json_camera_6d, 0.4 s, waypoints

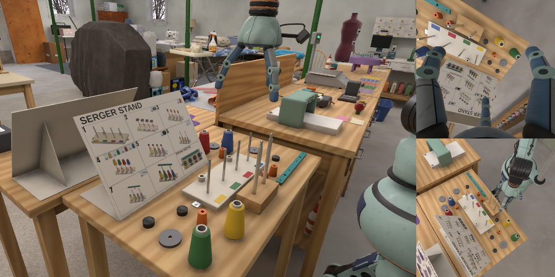R 106 -121 607, -5 91 41, -62 29 -73, 142, tips 0 -82 147, 71 41 147, -71 41 147. Camera 505, 5 -91 -41
{"arm": {"position": [0.106, -0.121, 0.607], "rotation": [0.779, 0.293, -0.554, -0.625, 0.286, -0.727], "gripper": 0.142, "thumb": [0.000, -0.082, 0.147], "index": [0.071, 0.041, 0.147], "middle": [-0.071, 0.041, 0.147]}}

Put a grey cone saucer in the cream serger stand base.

{"arm": {"position": [0.090, -0.121, 0.607], "rotation": [0.779, 0.291, -0.555, -0.625, 0.288, -0.726], "gripper": 0.142, "thumb": [0.000, -0.082, 0.147], "index": [0.071, 0.041, 0.147], "middle": [-0.071, 0.041, 0.147]}}
